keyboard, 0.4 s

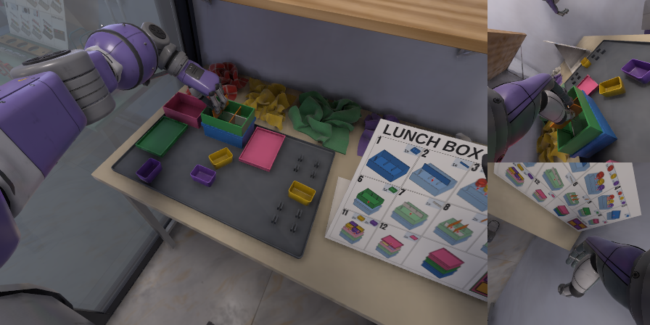R 327 286 -8, -9 55 -83, 68 64 36, 46, tips 15 16 124, 21 78 125, 4 78 125, -12 79 122. L -80 448 520, 30 95 12, -86 22 47, 0, tips 15 -41 124, 23 -53 125, 6 -53 125, -10 -43 56. Base. Head 24 54. Camera 568, 0 81 59, 100 0 0

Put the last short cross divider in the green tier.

R> x1 L> a2 f2 w1
